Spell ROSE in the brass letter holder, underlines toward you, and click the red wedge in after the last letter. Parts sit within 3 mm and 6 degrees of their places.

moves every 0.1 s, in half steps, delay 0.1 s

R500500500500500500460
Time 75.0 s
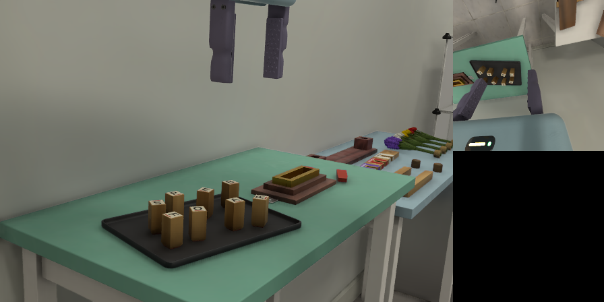C512 R501505360500600501443501418072e578429365

R502504507500494500460
R505510515500486500460
R509516528500476500461
R512522539500466500500
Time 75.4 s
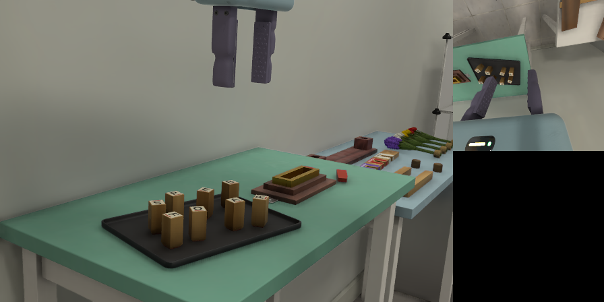C512 R502507363500600501452501412039e578429366

R512526545500462500500
R511526546500462500500
R514526546500462500500
R514526546501462501500
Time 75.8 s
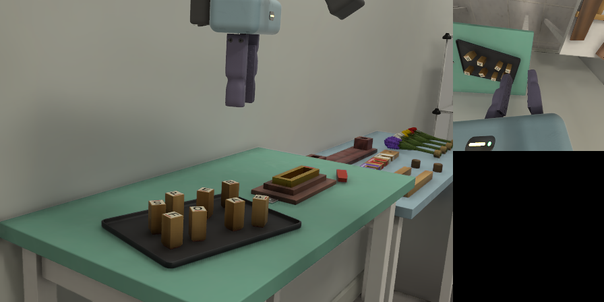C512 R505513373500600500479501402026e579429369

R512526545501462501500
R514528546500460500500
R514528546500460500500
R514528546500462500500
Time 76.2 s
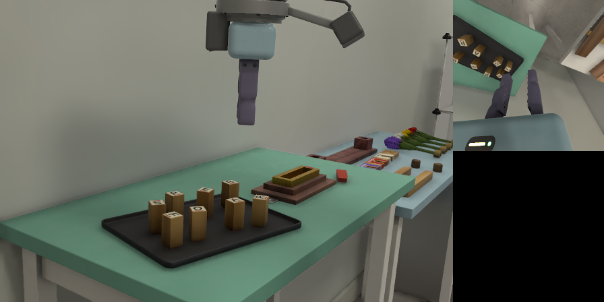C512 R508519383500600501509501400026e578429372

R511526544500462500500
R512526545500462500500
R514526546501462501500
R514526546501460501500
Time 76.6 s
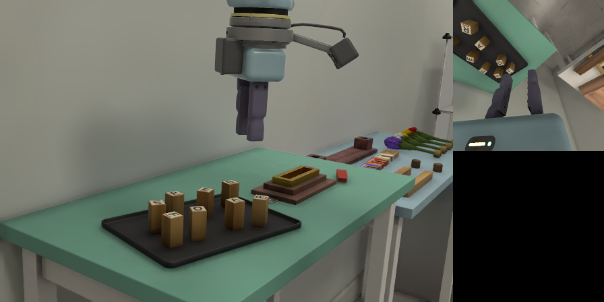C512 R510524393500600500537500407026e577430377

R514528546500460500500
R514528546500462500500
R514526544500462500500
R514526544500462500500
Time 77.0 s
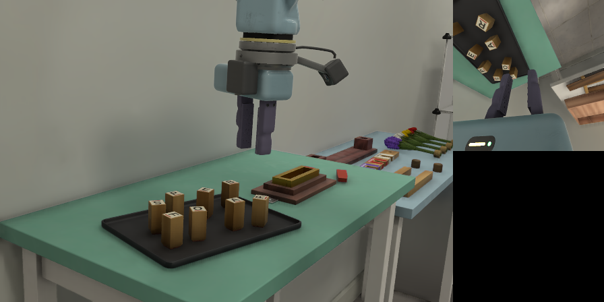C512 R513531404500600500565500424026e576432382

R512528545501462501500
R514528546501462501500
R514528546500462500500
R512528545500462500500
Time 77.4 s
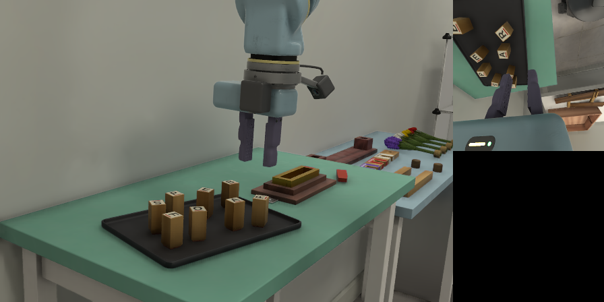C512 R516537413500600500583500444026e574434389

R512530542500462500500
R514530544500462500500
R511526538500470500500
R508524530500482500500
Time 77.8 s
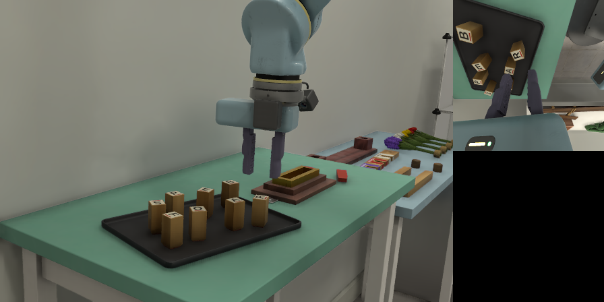C512 R518543422500600500595500468026e573437397

R505516518501492501500
hold
R500500500500500500500
hold
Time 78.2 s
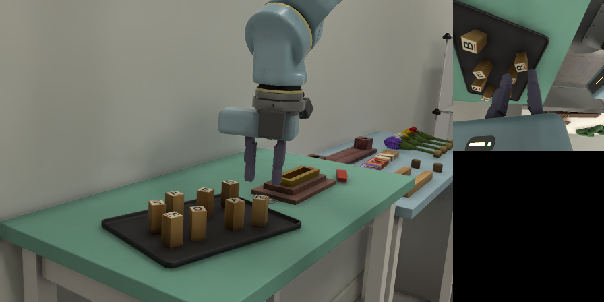C512 R519545424500600500596500471026e573438399

R500500500
R500510500
R499526499
R499536499
R499536499
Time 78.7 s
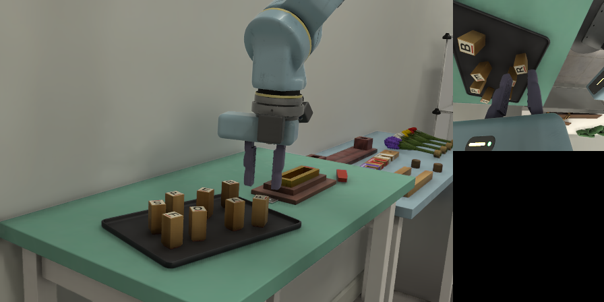C512 R519549424500600500596500471026e570440401

R499528501
R499516501500500500473
R499506501
R497502500
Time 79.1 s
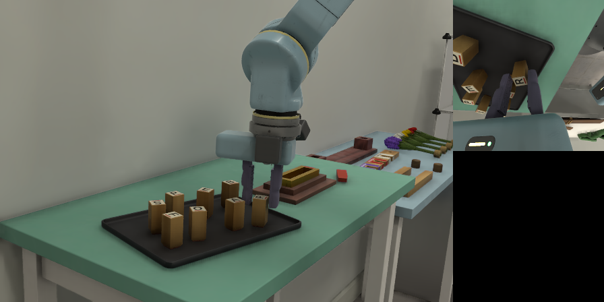C512 R518554424500600500596500471019e568442403

hold
hold
R500498500
R500488500
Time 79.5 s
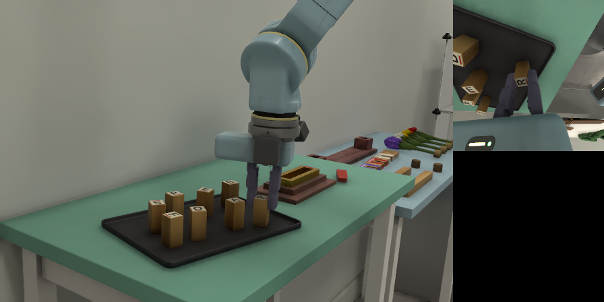C512 R518554424500600500596500471018e568442403

R501478501
R504470510500502500500
R507468521500506500500
R515468545500510500500
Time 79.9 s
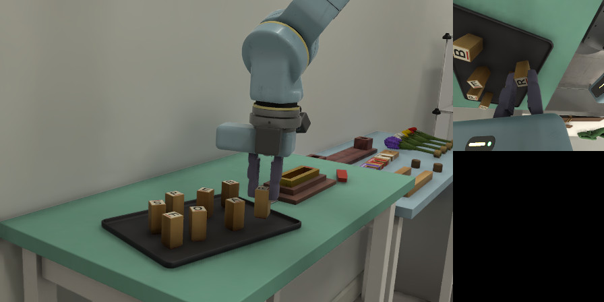C512 R519549426500600500595500470018e571440402

R521472567500514500500
R529480583500518500500
R530484587500520500500
R533488593500520500500
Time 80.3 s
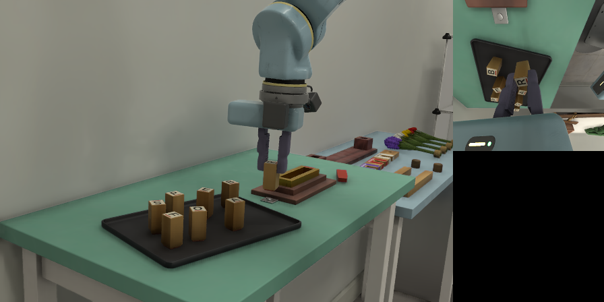C512 R523543440500600500591500459018e576441406

R533492593500520500500
R530500587500520500500
R527502576500516500500
R518506553501510499500
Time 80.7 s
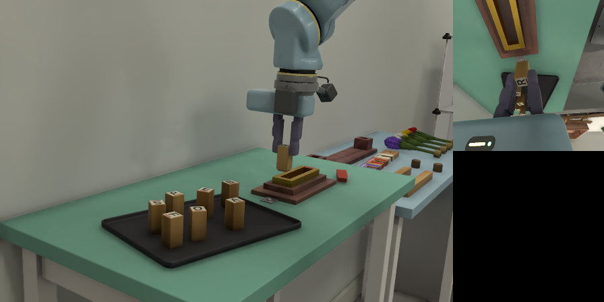C512 R530542460500600499584500446018e578445415

R511506532
R503504514500502500500
hold
hold
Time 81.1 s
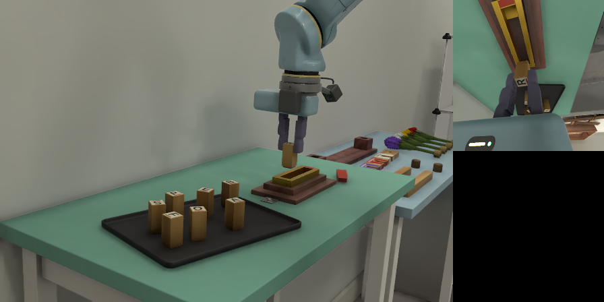C512 R532543466500600500582500443018e578446417

hold
R500512500501498501500
R500524500503498503500
R499530499
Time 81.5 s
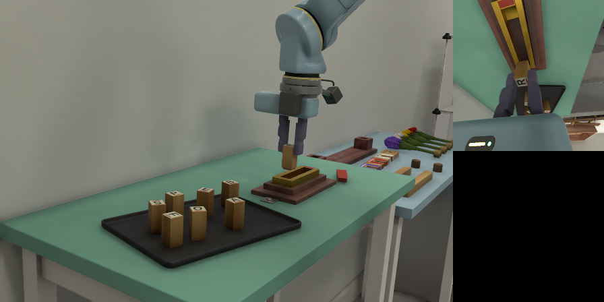C512 R532545466499600501583501444018e578447418

R497528497
R497528497
R500526497
R500520497
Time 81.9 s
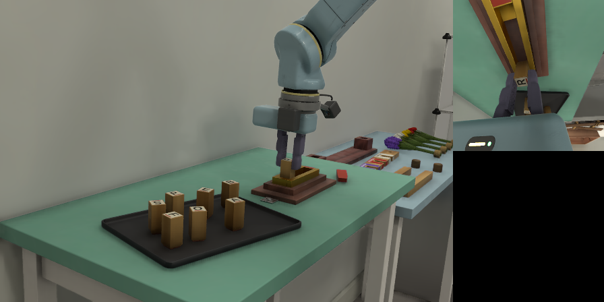C512 R531551465499600501583501444018e576449420

R500512500
R500506500
hold
hold
R500506500500500500510
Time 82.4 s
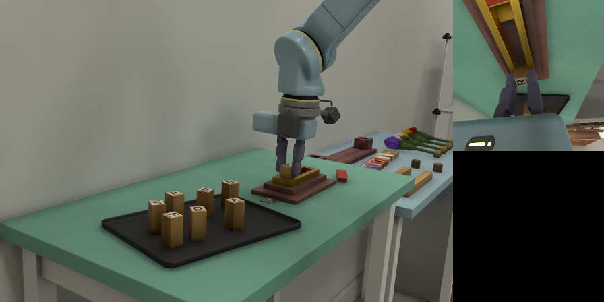C512 R531552465499600501583502444018e576449420

R500506500500500500508
hold
hold
R500492500
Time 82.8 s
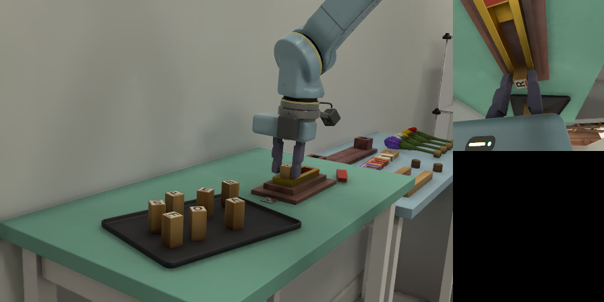C512 R531553465499600501583501444026e576450421

R501484499
R500476494500502500500
R493472487499504499500
R480472469500510500500
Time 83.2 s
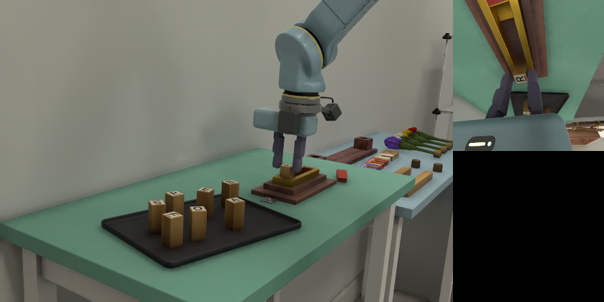C512 R531549464499600501582501442026e576447418

R466476446500520500500
R455482429499526499500
R447486419499528499500
R446490415499530499500
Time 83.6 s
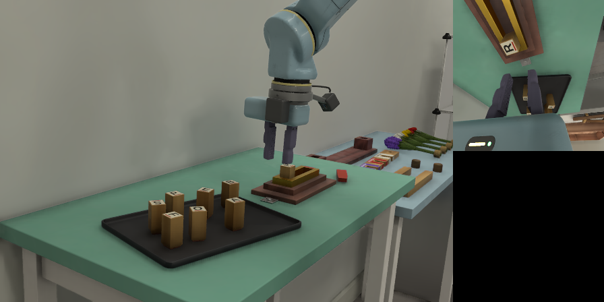C512 R523545452499600501572501431026e572443409

R444492411500530500500
R446496412500530500500
R444496411499530499500
R446500412499530499500
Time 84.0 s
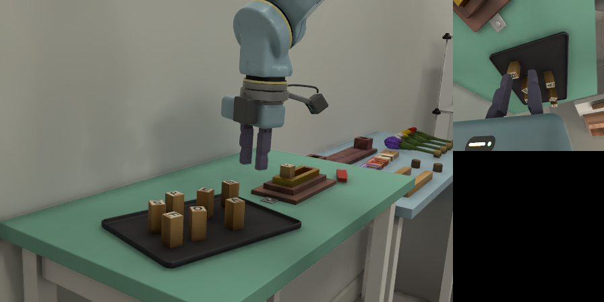C512 R512543433500600501555501416026e565441398

R444502411499532499500
R449502418497530500500
R450506422499526501500
R462508439500520500500
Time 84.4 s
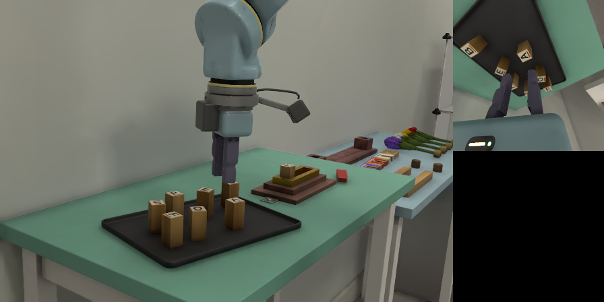C512 R500543414500600500535500406026e558441390

R474508458
R485504480500504500500
hold
R499500499
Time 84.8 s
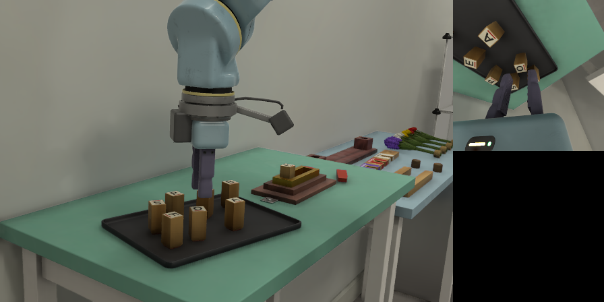C512 R496545406500600500527500404026e555442387

hold
hold
R500516503
R500532506500498500500
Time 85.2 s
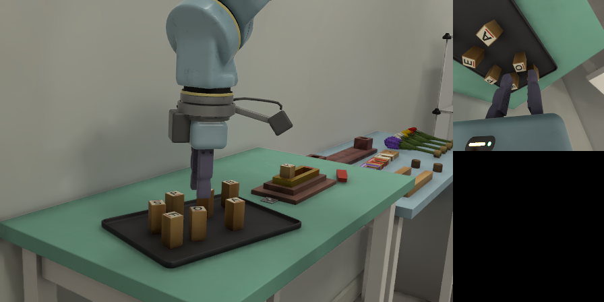C512 R496546406500600500527500404026e555443387

R499538504
R500534503
R500522503
R500512503500500500474
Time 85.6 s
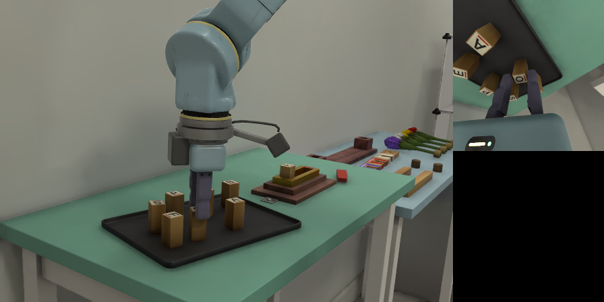C512 R495553407500600500528500404026e551446389

R499504501
R499502501
hold
hold
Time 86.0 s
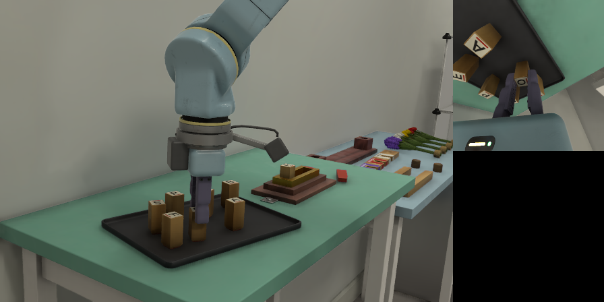C512 R495553408500600500528500404018e551446390

hold
hold
R500488500
R501472501
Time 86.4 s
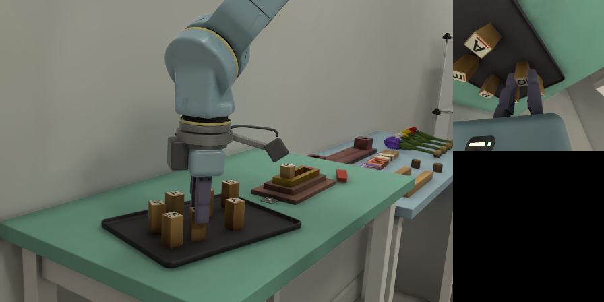C512 R495553408500600500528500404018e551446389

R506452508500494500500
R513444521500486500500
R528446546500480500500
R544452570500476500500
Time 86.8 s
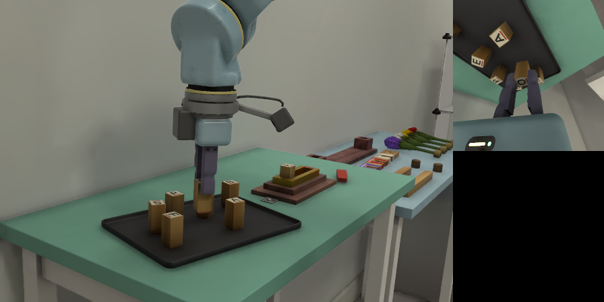C512 R498542413500600501537501407018e559441390

R554466582500474500500
R557476588500472500500
R558486592500472500500
R560492594500472500500
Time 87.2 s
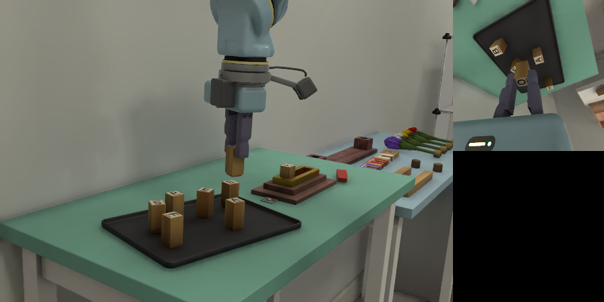C512 R510536432500600500555500417018e568439397

R560498591500472500500e528504535
R561502592500472500500
R560504591500472500500
R560506594501472501500
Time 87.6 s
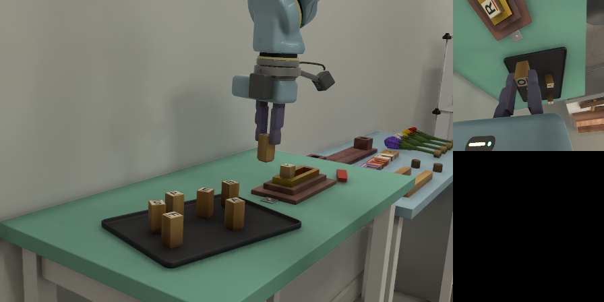C512 R523536452500600499571499430018e574441406

R554510585501472501500
R548512574501476499500
R536512554501486499500
R522510532500494500500
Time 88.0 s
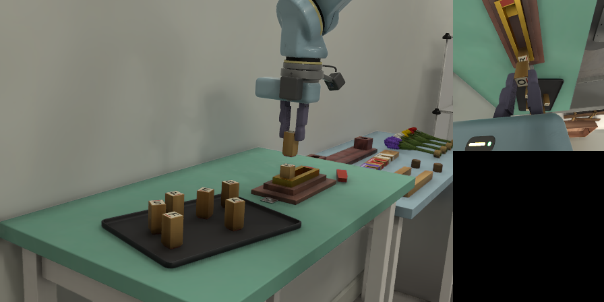C512 R533538468500600500582500443018e579445415

R509506514
hold
hold
hold
R500512500
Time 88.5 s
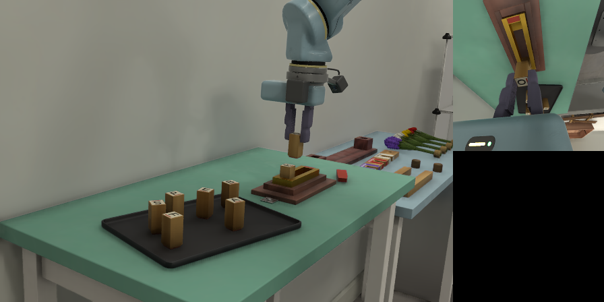C512 R535539470500600500583500444018e579446417

R500526500
R500534500
R499534499
R499532499
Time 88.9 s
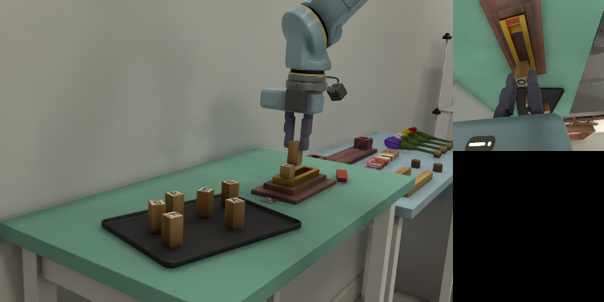C512 R535545470500600500583500444018e578448419

R497528497
R497524497
R500522497
R501518499
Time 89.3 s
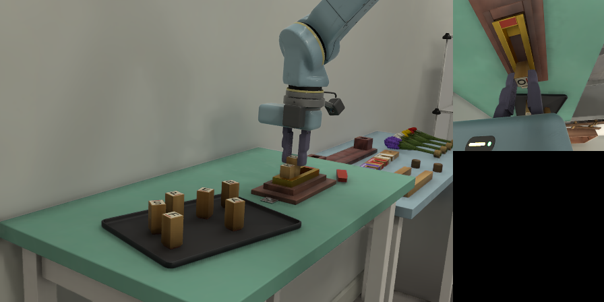C512 R534551469500600500583500444018e576450421

R500512500
hold
hold
R500504500500500500510
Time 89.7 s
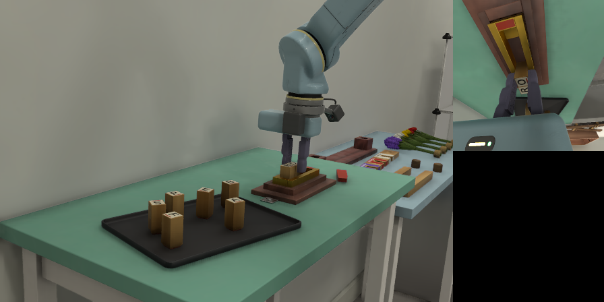C512 R534552469500600500583500444018e576450422

R500504500500500500508
hold
hold
R500492500
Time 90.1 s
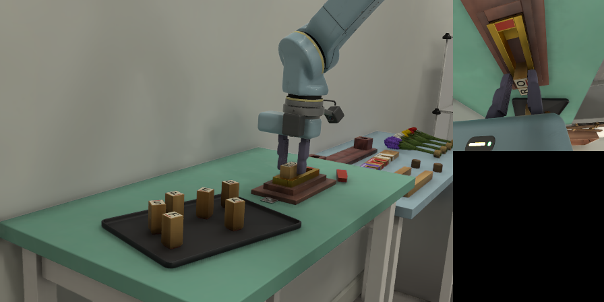C512 R534553469500600500583500444026e576451422

R501482499
R501468499
R501452499
R493452490500502500500
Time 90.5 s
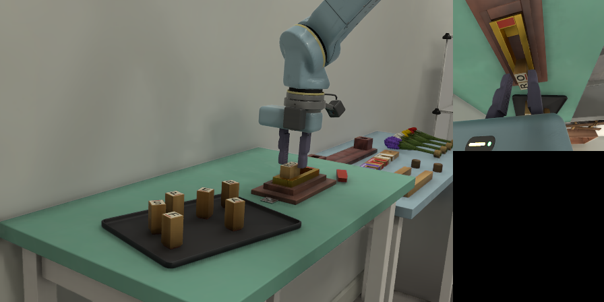C512 R534548469500600500583500444026e578448419

R477466475500508500500
R458482454499514499500
R442488436499520499500
R432494426500524500500
